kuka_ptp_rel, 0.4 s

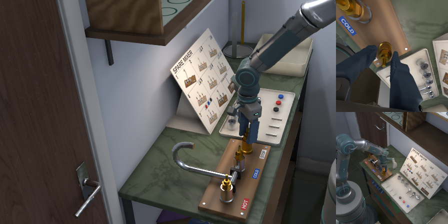R joints -29 17 123 -5 38 138, 423 200 88, 7 -3 -100, 96 -26 7, 38. Torso joints 142. Base. Camera -363 1015 924, 70 -45 -55, -58 -81 -8

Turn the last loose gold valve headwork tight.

PTP_REL {A1 0.26, A2 -0.36, A3 0.64, A4 6.02, A5 -2.02, A6 -52.50}
